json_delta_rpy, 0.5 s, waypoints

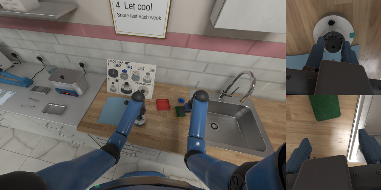R 499 -331 114, 8 1 -100, 0 -100 -1, 94. L 511 8 85, 0 0 -100, -85 52 -1, 36. Base. Camera 106 -3 840, 62 -2 -78, -4 -100 0

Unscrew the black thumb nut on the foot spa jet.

{"right": {"position": {"x": 0.1, "y": 0.0, "z": -0.1}}, "left": {"position": {"x": -0.2, "y": -0.2, "z": 0.2}, "rotation": {"roll": 0.2, "pitch": 0.0, "yaw": -57.3}, "grip": 0.00}, "base": {"forward": 0.1, "left": 0.0, "turn_left": 0.0}}
